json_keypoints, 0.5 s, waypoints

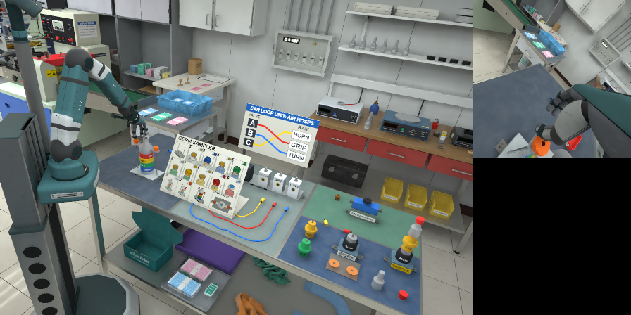R 336 405 1036, 0 0 -100, 59 80 0, 33, tips 24 27 123, 24 74 125, 6 75 125. Base. Camera 334 -1233 1786, 29 83 -47, 95 -29 9
{"arm": {"points": [336.1, 405.1, 1155.6, 320.0, 383.7, 1035.6, 351.5, 426.3, 1035.6], "thumb": [24.0, 26.5, 123.3], "index": [23.7, 74.5, 125.4], "middle": [6.5, 74.6, 124.9]}, "base": [0.0, 0.0, 0.000]}

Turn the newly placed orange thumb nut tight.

{"arm": {"points": [344.5, 392.0, 1155.6, 326.5, 368.9, 1035.6, 362.3, 415.1, 1035.6], "thumb": [7.7, 20.1, 123.6], "index": [24.4, 75.1, 125.9], "middle": [6.5, 75.1, 124.9]}, "base": [0.1, 0.0, -0.001]}
